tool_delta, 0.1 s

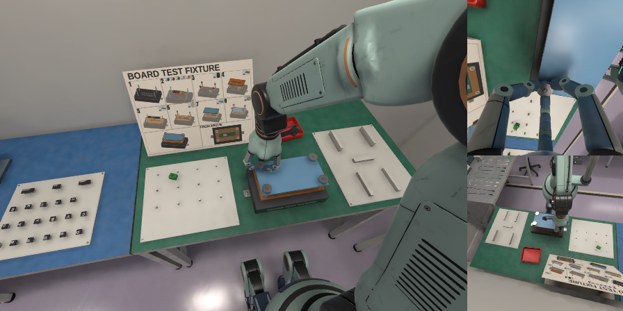R 83 528 326, 0 100 -1, -13 -1 -99, 20, tips 0 -18 145, 15 9 146, -16 10 146. Base. Head -10 56. Camera 643, 0 83 56, 100 0 0

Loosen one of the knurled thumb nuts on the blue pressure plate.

R499499500500500512495t500499500i501501500m499500500 B500500500
